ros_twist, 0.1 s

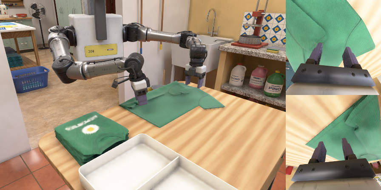R 621 15 73, 3 17 -98, -98 21 0, 47. L 570 357 75, 1 0 -100, 92 39 1, 60. Base. Camera 1373 -365 482, -81 42 -42, 45 89 1

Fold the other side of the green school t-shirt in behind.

right_twist: {linear: {x: 0.046, y: 0.013, z: -0.001}, angular: {x: 0.15, y: -0.09, z: -0.15}}
right_gripper: {position: 0.034}
left_twist: {linear: {x: 0.071, y: 0.016, z: -0.002}, angular: {x: -0.09, y: -0.08, z: 0.06}}
left_gripper: {position: 0.034}
cmd_vel: {linear: {x: 0.000, y: 0.000}, angular: {z: 0.00}}
